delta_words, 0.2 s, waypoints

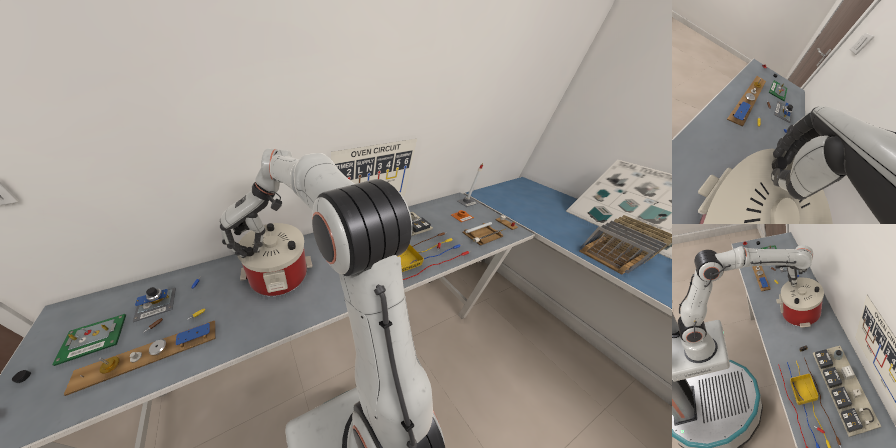R -280 505 521, 1 100 -2, -97 0 -22, 17, tips 21 46 176, 34 84 178, 9 85 178, -15 61 79, -31 60 73. Camera 682, 0 61 79, 100 0 0

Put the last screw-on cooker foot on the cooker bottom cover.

R right 1 near 1 tipaway 1 cw 19 close 15t502515496i498489497m500494498r500501500l501500500
